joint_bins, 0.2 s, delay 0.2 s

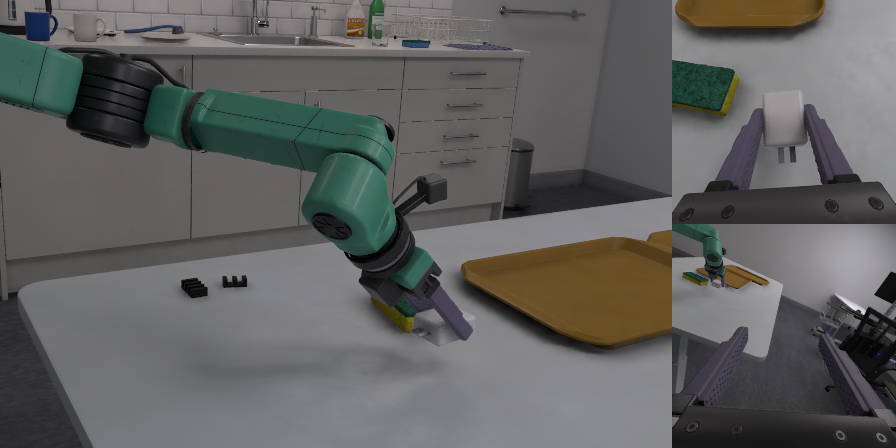R joints -36 13 66 115 -57 84 -92, 300 -352 254, 81 58 -7, 57 -76 31, 80. L joints 68 33 -67 56 -153 69 70, 664 302 64, 53 47 -71, 66 -75 0, 44. Torso joints 687. Camera 571 -511 426, -5 95 -30, 100 7 6

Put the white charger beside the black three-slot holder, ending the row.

128 128 128 129 128 128 128 255 131 139 118 146 134 136 139 109 127
